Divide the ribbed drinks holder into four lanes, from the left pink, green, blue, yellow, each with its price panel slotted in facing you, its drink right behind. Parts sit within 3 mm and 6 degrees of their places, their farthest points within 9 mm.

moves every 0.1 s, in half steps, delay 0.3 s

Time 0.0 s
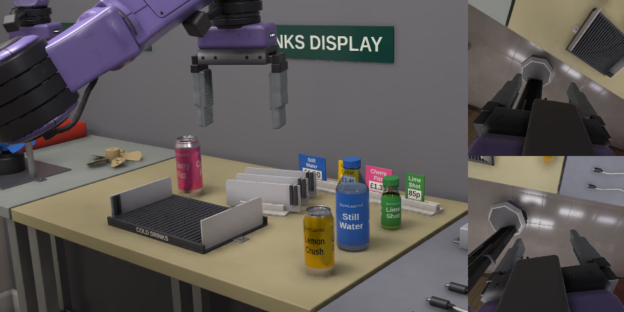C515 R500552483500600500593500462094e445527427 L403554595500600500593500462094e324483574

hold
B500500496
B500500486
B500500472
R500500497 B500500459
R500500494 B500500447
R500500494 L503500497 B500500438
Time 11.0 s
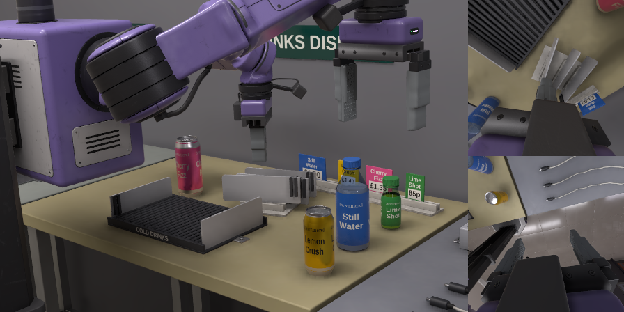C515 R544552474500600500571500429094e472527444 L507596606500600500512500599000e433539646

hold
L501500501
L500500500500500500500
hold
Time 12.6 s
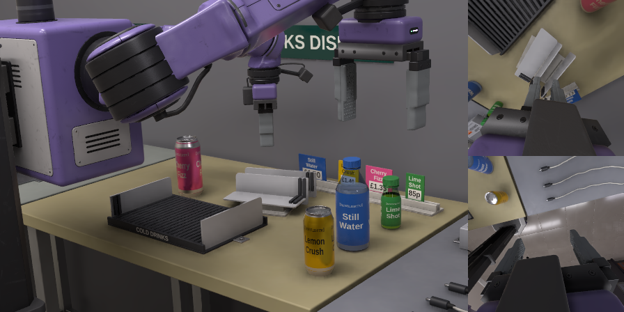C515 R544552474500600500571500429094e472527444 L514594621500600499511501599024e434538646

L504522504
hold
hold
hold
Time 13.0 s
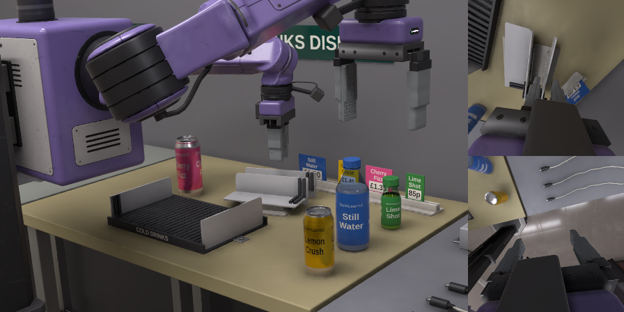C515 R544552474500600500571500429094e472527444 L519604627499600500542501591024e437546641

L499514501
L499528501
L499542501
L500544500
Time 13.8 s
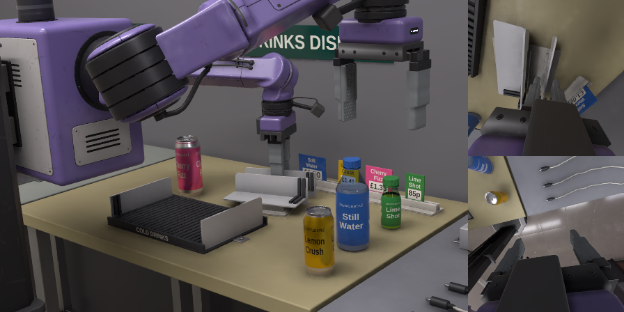C515 R544552474500600500571500429094e472527444 L519612627500600500542500591024e437549640

hold
L499500501500500500476
hold
hold
hold
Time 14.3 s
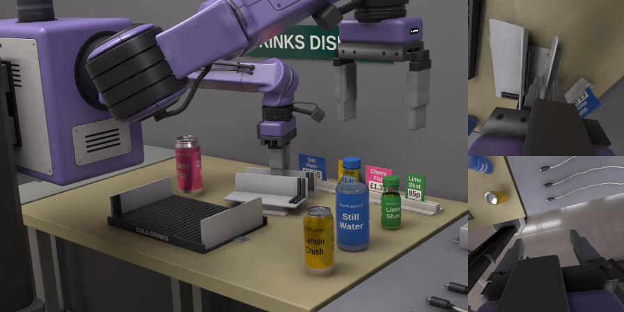C515 R544552474500600500571500429094e472527444 L519614627500600500542500591024e437550639

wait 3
L500486500
L500470500500498500500e499492504
L500444500499486499500e498480511
L499424499500468500500e498466511
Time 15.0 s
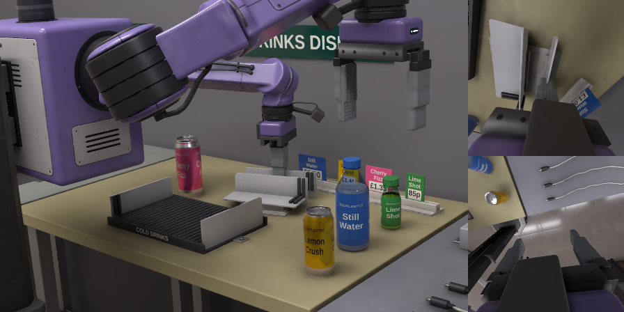C515 R544552474500600500571500429094e472527444 L519614627500600500542500591002e437550640

L496412499500444500500e498450514
L491414495500426500500e498444514
L488420492499416501500e494448513
L485426489499412501500e492450512
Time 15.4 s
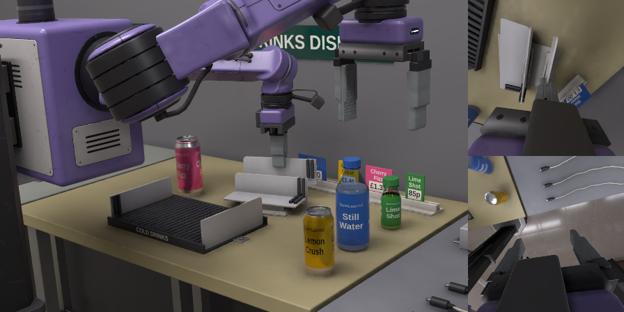C515 R544552474500600500571500429094e472527444 L519605627500600500534500594002e436547641

L482434487500410500500
L478440486500408500500
L472448483500408500500
L469452480499410501500e479448514
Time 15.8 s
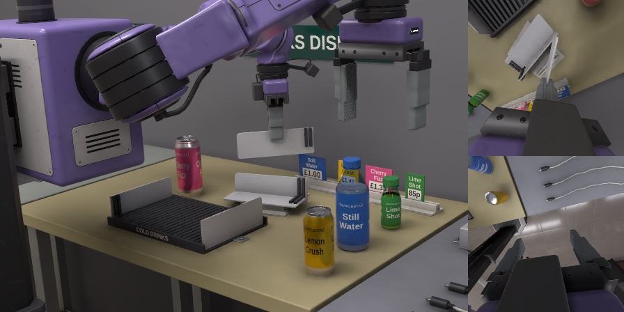C515 R544552474500600500571500429094e472527444 L518590626500600500484500599002e435537644

L465460476499410501500e477452514
L460468475499410501500e475450513
L458476472500410500500e474446511
L456484471500408500500e474448508
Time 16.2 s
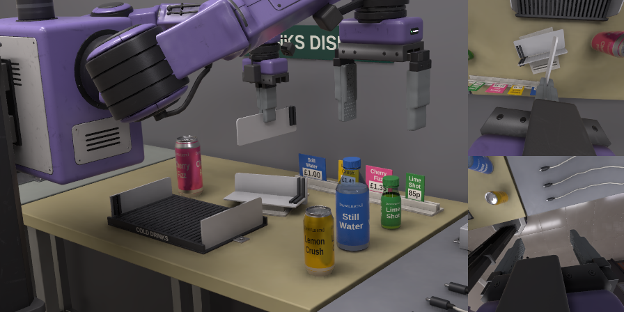C515 R544552474500600500571500429094e472527444 L513579623501600500431500572002e432526647

L455490470500408500500e475448504
L453496468499408501500e475450501
L453500468499410501500e476450497
L455506470499410501500e477452493
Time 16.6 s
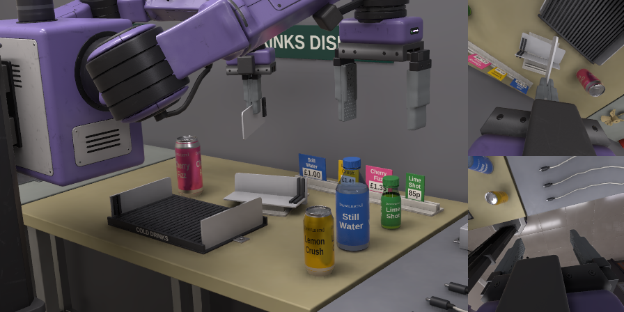C515 R544552474500600500571500429094e472527444 L505574618501600500402501522002e427516649

L456510471500410500500e478450488
L456512471500410500500e481452485
L456514468500410500500e481454483
L456518468499410501500
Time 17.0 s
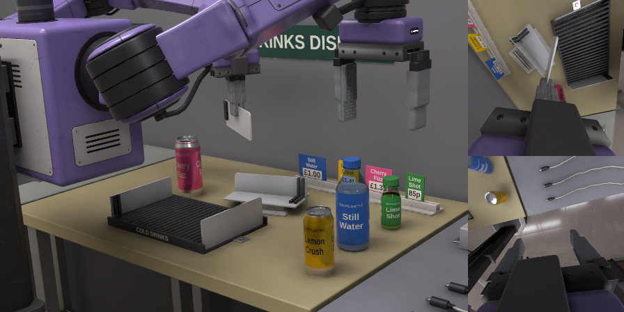C515 R544552474500600500571500429094e472527444 L497574612500600500407500463002e422507649

L456522471500410500500
L456524471500410500500e487454470
L455528470500410500500e487458467
L455530470497410500500e491460462
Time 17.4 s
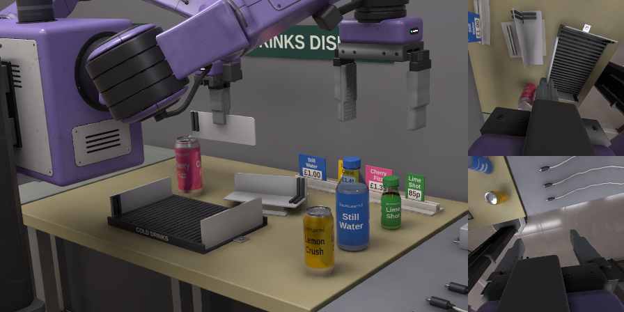C515 R544552474500600500571500429094e472527444 L488577606500600501443501418002e419498646

L453536468500410500500e493460454
L453538468500410500500
L452546467500410500500
L452554467499412499500
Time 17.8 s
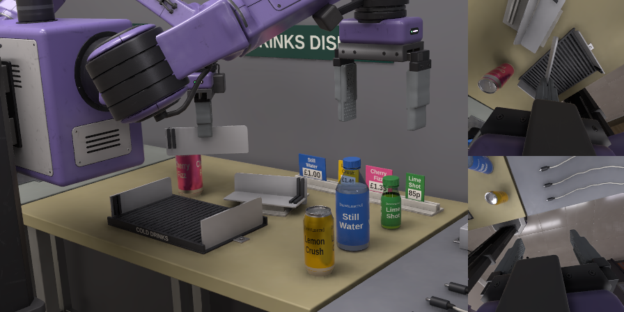C515 R544552474500600500571500429094e472527444 L480583601500600500499500400002e416489639

L459572474500426500500
L471584482499446501500
L485580492499470501500e544524467
L494566497e539526481
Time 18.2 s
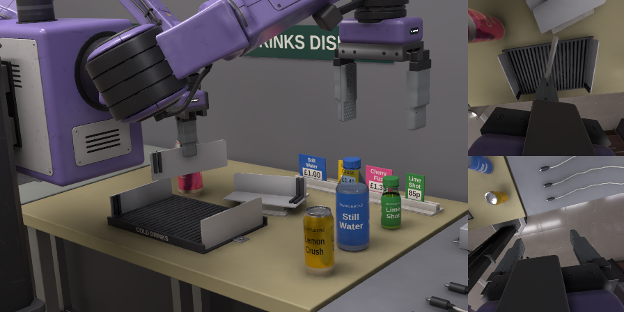C515 R544552474500600500571500429094e472527444 L471591595500600500554500416002e416482628

L500542500e525520490
L500524500e514512494
L499508499e506504497
Le501500499
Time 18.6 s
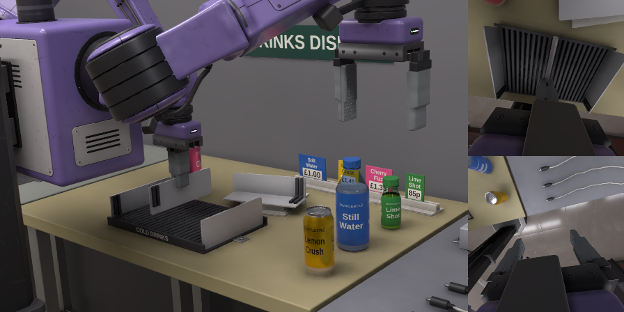C515 R545552474500600500571500429094e472527444 L467606592499600500574501433002e423485620

hold
hold
hold
L500500500
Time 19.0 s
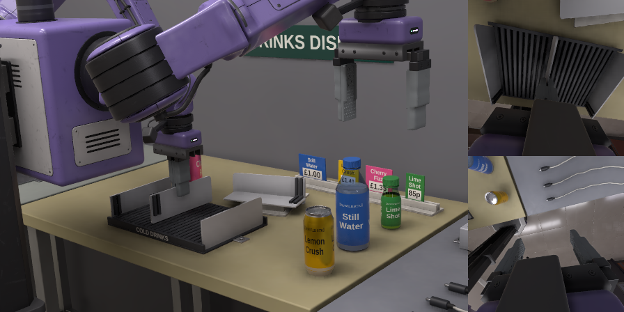C515 R544552474500600500571500429094e472527444 L467609592499600500574500432002e425486619

Le501512528
Le501524555
Le500536575
Le498544579
Le499552582
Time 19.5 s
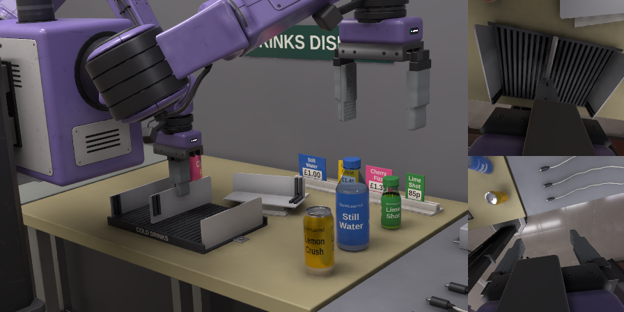C515 R544552474500600500571500429094e472527444 L467609592499600500574501432002e426487620

L499500499e499548567
L496502496501498499500e500530535
L495508493e503512508
L497514494500498500500
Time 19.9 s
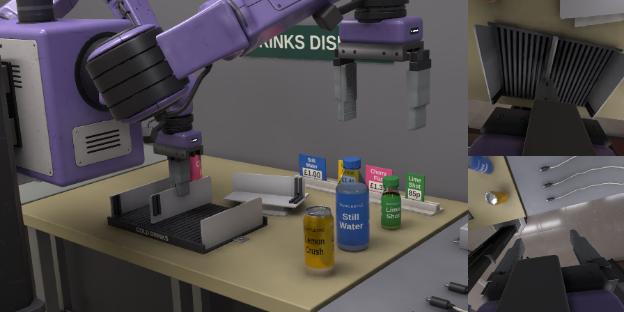C515 R544552474500600500571500429094e472527444 L467609592499600500573500432002e426495634

L498520496
L500522500
L499524501
L499526501
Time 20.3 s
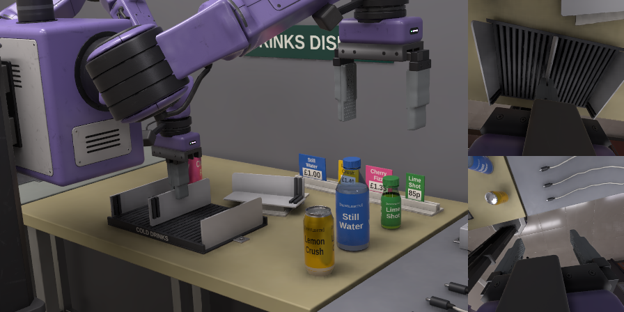C515 R544552474500600500571500429094e472527444 L467611591500600500574500433002e427500638

L499526501
hold
hold
hold
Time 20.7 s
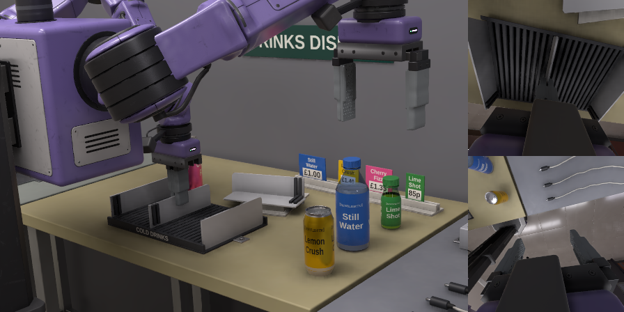C515 R544551474500600500571500429094e472527444 L466614591500600500574500433002e428501637

R501504514500498500496 L500510503
R496508529500494500486 L500504503500500500522
R490516556500486500500 L501502501
R483522579500480500486 L501500501
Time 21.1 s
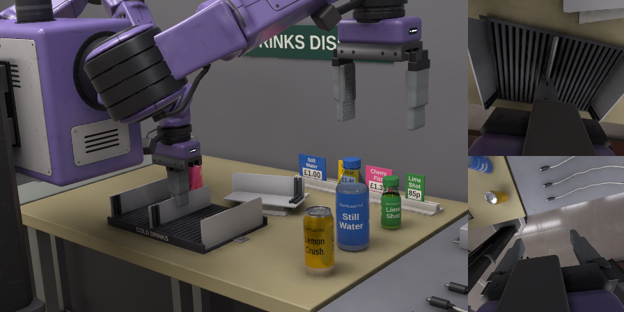C515 R544552474500600500571500429094e472527444 L466614591500600500574500433002e428501637

R477530600500472500500 L500486500
R473534610500466500487 L499470501e485488511
R472536615500460500500 L496442504e468474517
R472536618501458501486 L492420515e450464525
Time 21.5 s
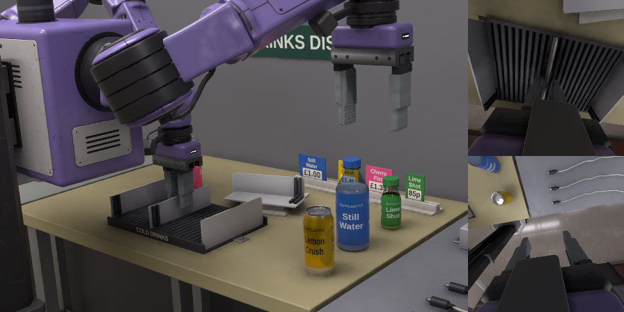C515 R543554483500600500576500435066e474528444 L467615591500600500574500433024e428501637

R472536618501456501500 L482410541e427458539
R472536618501452501487 L469412564e408462551
R472536618500450500500 L460418583e394470558
R471536619500448500500 L457422593e387478557
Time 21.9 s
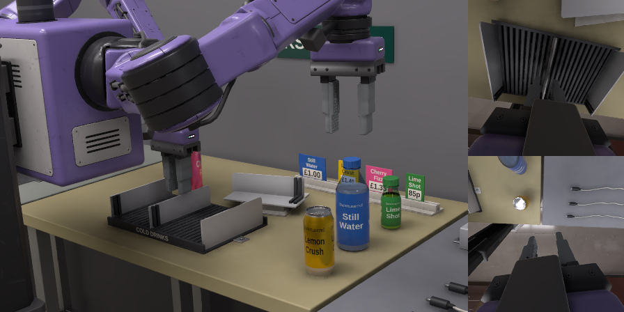C515 R538561504500600500589500455039e483531446 L466605592500600500574500433024e423496640

R471538619501448499500 L455428597e384488551
R472538618503446500500 L455432597e382496544
R473538616503446500500 L455434597e383504534
R473538616501446501497 L454436599e385510529
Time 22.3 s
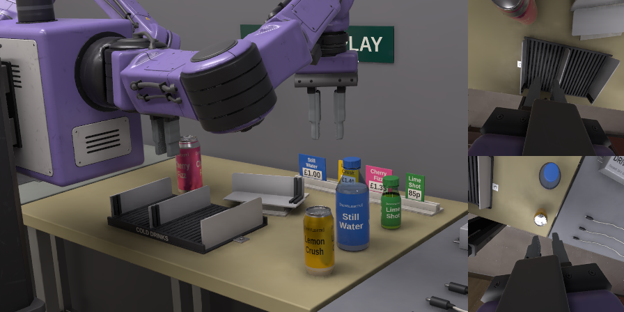C515 R533568526500600499599500485026e499533452 L460589606501600500574499433024e404490650

R473538616500446500500 L451438602e389516521
R473540616500446500500 L450444603e396522517
R472540618501446499500 L453452600e409528512
R473542616503448500500 L458464591e425530508
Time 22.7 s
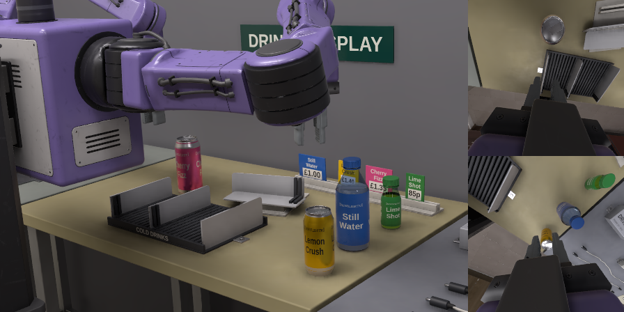C515 R528575548500600500598500520023e516535466 L452576624501600500574499433024e381490658

R475542617503448500500 L469484567e452526505
R476542616503450500500 L480500544
R476542616501454499500 L491506522
R475544615501456499500
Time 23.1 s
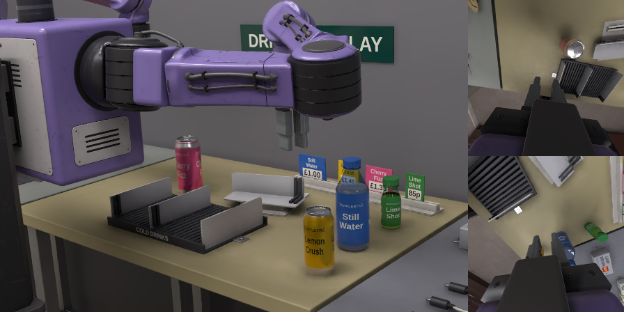C515 R522583570500600499585500553023e530538487 L443567642501600500574499433024e363495661

R475548615501460501500
R475548612501462501500e490544612
R477548603503468500500
R482548589501474499500
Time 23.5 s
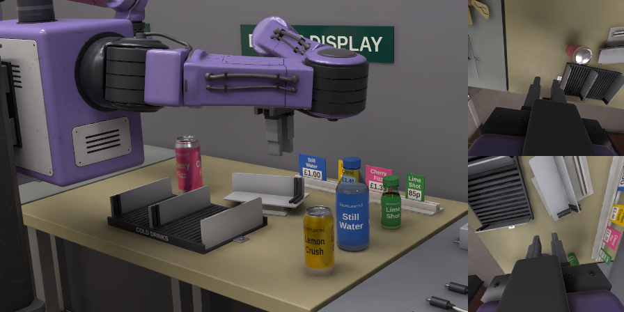C515 R517592594500600499562501579023e535545516 L441567648500600500574500433024e359498662

R490542561501482499500
R495534533501490499500
R501520511
hold
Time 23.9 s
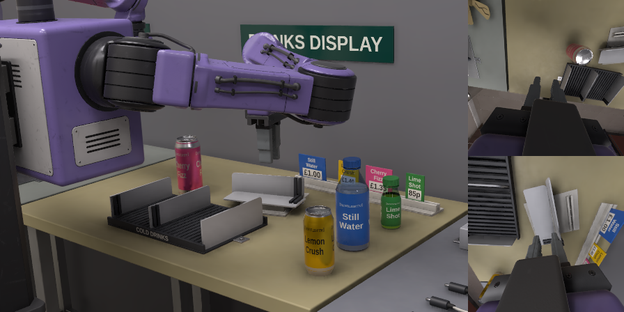C515 R513600611500600499546501589023e532551530 L441567648500600500574500433024e359498662

hold
hold
hold
R499508504
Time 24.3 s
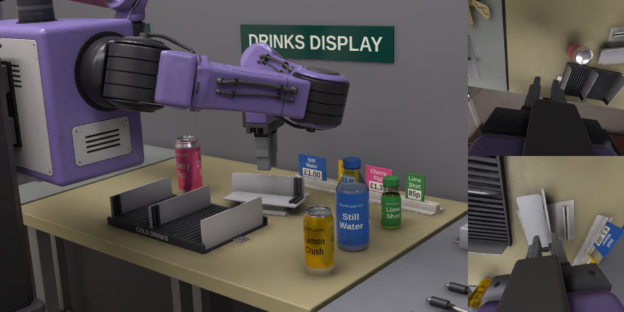C515 R512604616500600500542500591023e531553534 L441567648500600500574500433024e359498662

R499516507
R498526509
R498530509e492522506
R497534506
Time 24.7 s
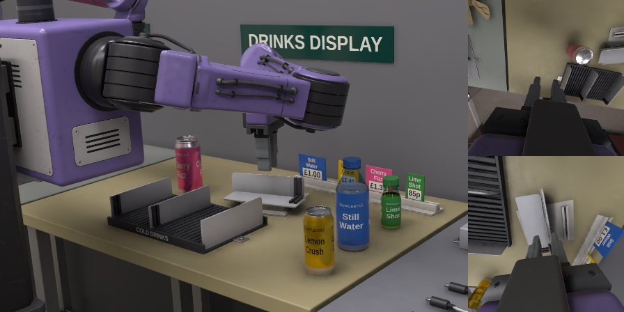C515 R512605616500600500542500591023e531553534 L441567648500600500574500433024e359498662

R497532503
R500524500
R500516500
hold
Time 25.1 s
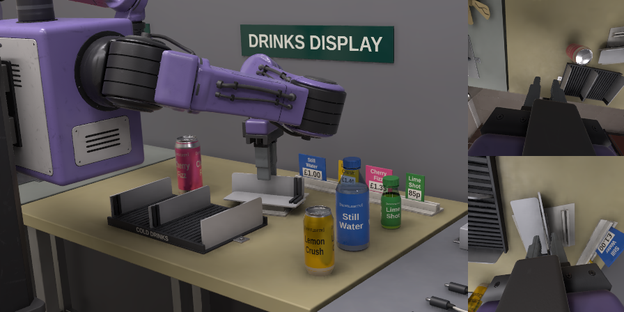C515 R512611617500600500542500591023e529557535 L441567648500600500574500433024e359498662

R500502500
hold
R500500500500500500477
hold
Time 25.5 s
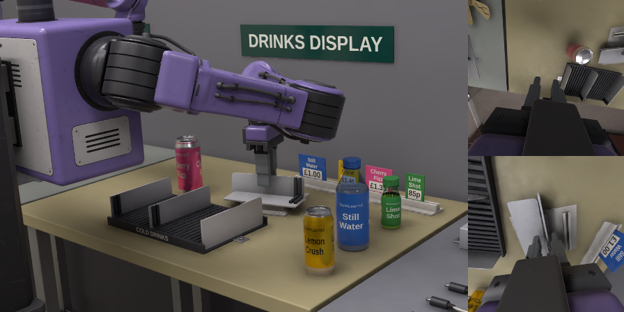C515 R512614618500600500542500591023e529558535 L441567648500600500574500433024e359498662

hold
hold
hold
hold
R500488500
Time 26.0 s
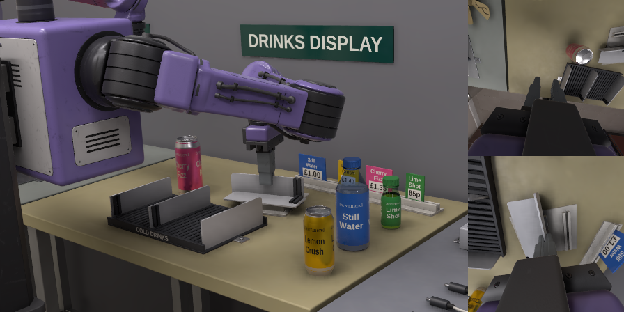C515 R512614618500600500542500591002e529558536 L441567648500600500574500433024e359498662

R500472500500502500500
R498446496500510500500e508474497
R492426488500522500500e512464492
R477420469500546500500e516454482
R463428451500568500500
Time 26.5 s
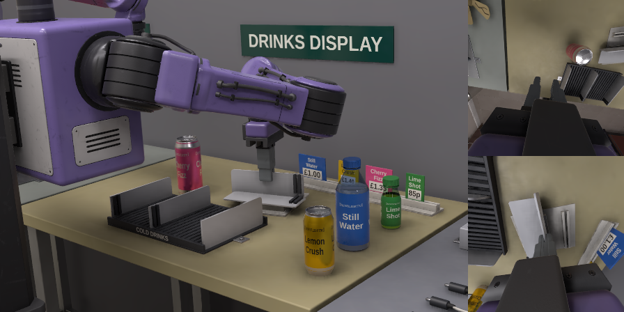C515 R512611618500600500543500590002e529557536 L441567648500600500574500433024e359498662

R454444437500582500500
R453456433499586501500e515446460
R451468435499586501500e511458461
R453476436499588501500e509460460
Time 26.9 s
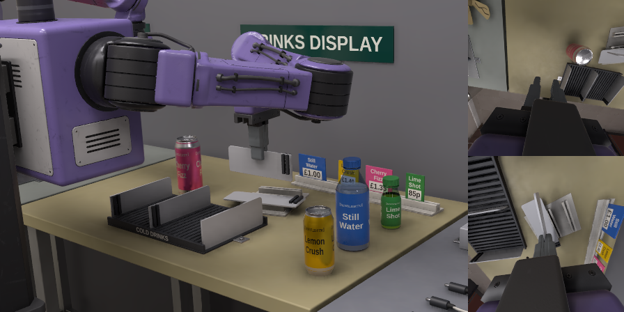C515 R507597611501600501570499572002e532549532 L441567648500600500574500433024e359498662

R453484436499588501500e507462463
R453488436499588501500e505466462
R450492433499588501500e502466464
R450498430499588501500e502470462
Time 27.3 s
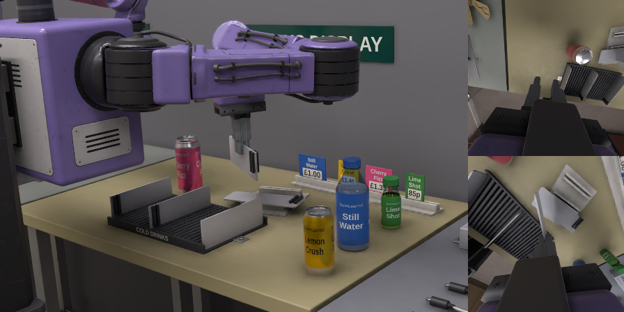C515 R498591599501600501597499524002e535540524 L441567648500600500574500433024e359498662

R445514426499588501500e501478463
R445530426499584501500e501490466
R459560444499564501500e500516482
R477580469500542500500e501536493 L500500500e500494500
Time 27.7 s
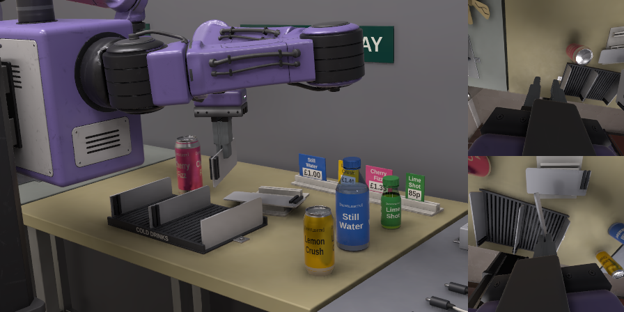C515 R489590587501600501595500468002e535534518 L441567648500600500574500433024e359498662

R489582488500522500500e500542500 Le501500501
R496564496e501538499
R500538500e499524501
R500522500e500512500
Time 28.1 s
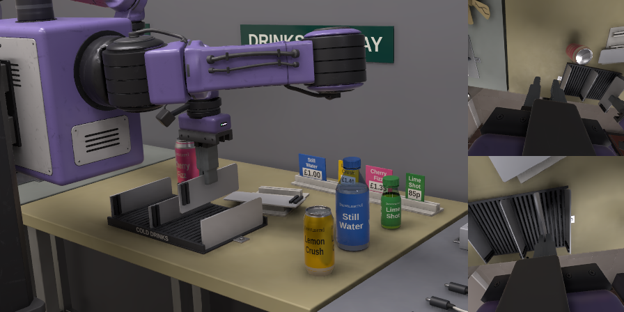C515 R482602578501600500575499434002e535535514 L441567648500600500574500433024e359497662

hold
hold
hold
R500504500
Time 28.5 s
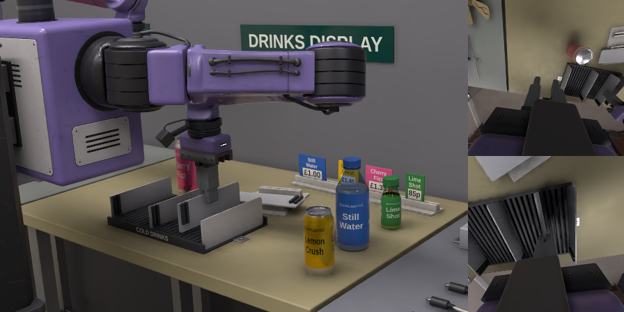C515 R482609577501600500574500433002e535541514 L441567648500600500574500433024e359498662

R500510497
R500516497
R499518499
R500520500
R500524500
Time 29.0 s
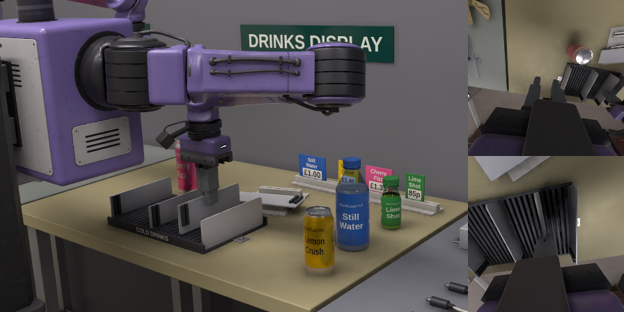C515 R482610577501600500574500433002e535541514 L441567648500600500574500433024e359498662

R500526500
R500526500
hold
hold
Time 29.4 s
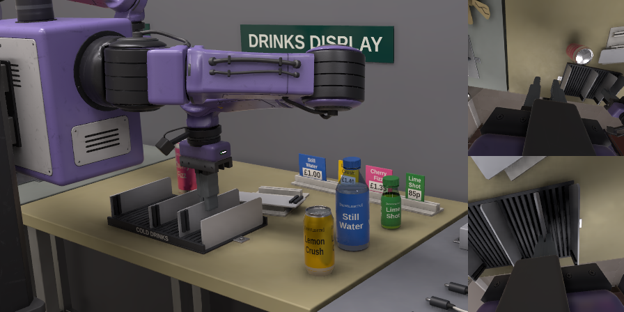C515 R482613577501600500574500433002e535542514 L440567648500600500574500433024e359498662

hold
R501510499
R501504499501500501522 L503500500500500500505
R501502499 L512500495500504500500
R500496500 L526502486500508500515
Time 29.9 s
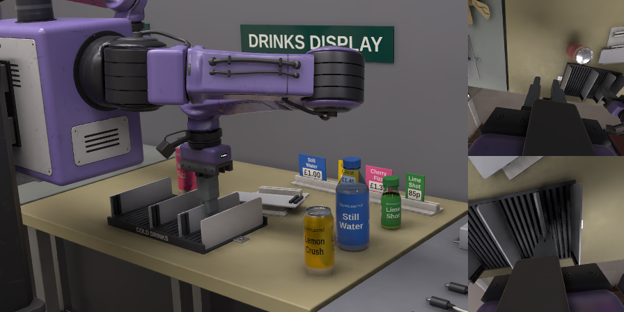C515 R482614577500600500574499433002e535543515 L440567648500600500574500433024e359498662

R500484500 L548508473500518500500
R500470500e501490499 L570514461500528500519e584484503
R506444500e501474493 L589522449500542500500e606492504
R511420497e502460483 L602530441500552497514e618504501
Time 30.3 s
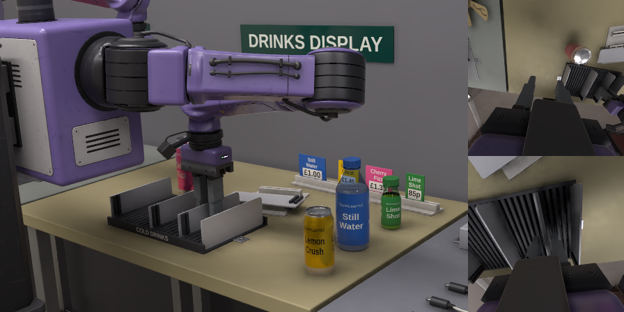C515 R482614577500600500574500433024e535543514 L443567647500600500573500432044e361497662

R533406490e498450458 L606538439500560497500e622516499
R557404481e492456431 L603544439498564496500e620530495
R575408476e487464416 L600550440497566497500e617542493
R584412473e482474416 L599558441498568496500e613554489
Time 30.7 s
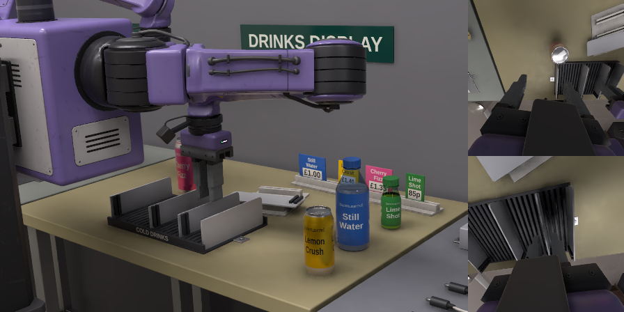C515 R483605577500600500574500433024e535538512 L458571639500600500554500416077e380495662

R589416473 L594570447500568497500e607564486
R592420473 L585580450500568497500e597572482
R595424472 L573592458500564497500e586582483
R596426471 L562600464498560496500
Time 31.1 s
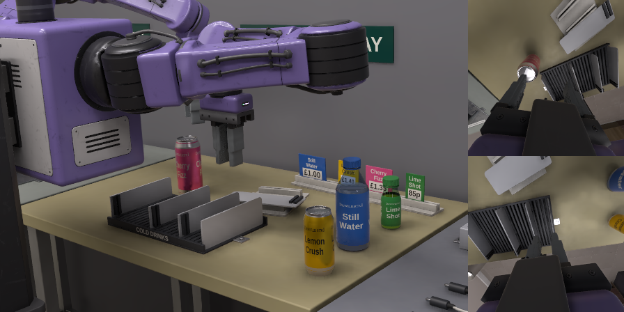C515 R495587573500600501574501433024e533531498 L477580627500600499515499401077e403502660

R593436471 L544602475500550497500
R586450473 L528596484500540497500
R565474478 L514576494500528497500
R542494487499500499500 L507552498499516499500e511542499
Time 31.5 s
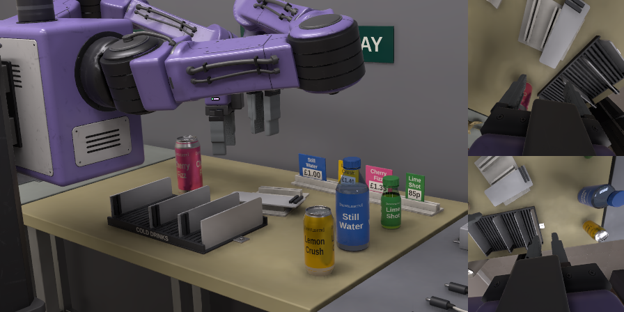C515 R512573568500600501574501433024e528529486 L491596619500600498474499403077e420516657

R519506493 L501526501500508500500
R507504498
L499502501
hold
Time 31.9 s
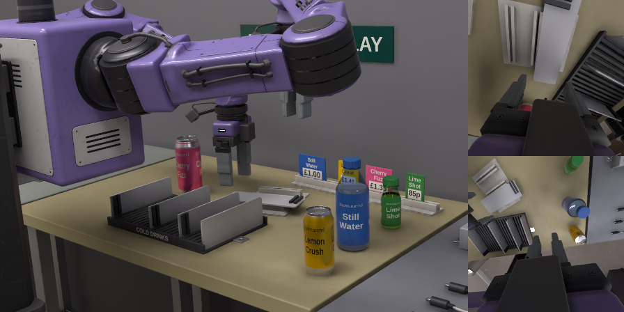C515 R525566563499600501574501433024e526529481 L495611617500600498455498411077e425526655

hold
L500512500
L501526499
L500538497
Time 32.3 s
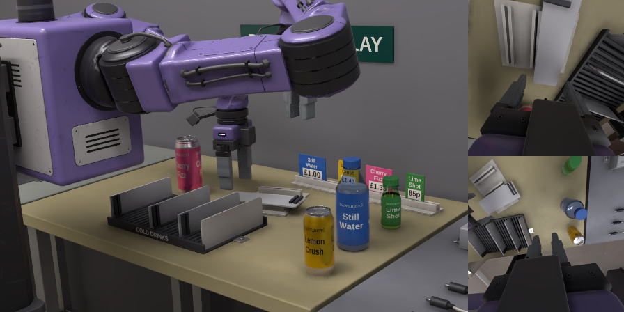C515 R526567563500600500574500433024e526530481 L495613617500600498453498411077e425528655

L500540497
L500532497
L501522499
hold
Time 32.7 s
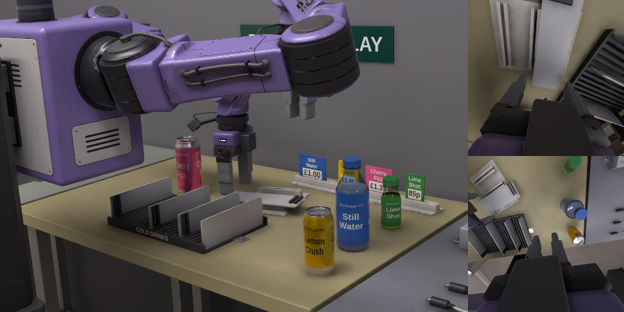C515 R526567563500600500574500433024e526530481 L495617616500600498454498411077e426530654

hold
hold
L499500501500500500493
hold
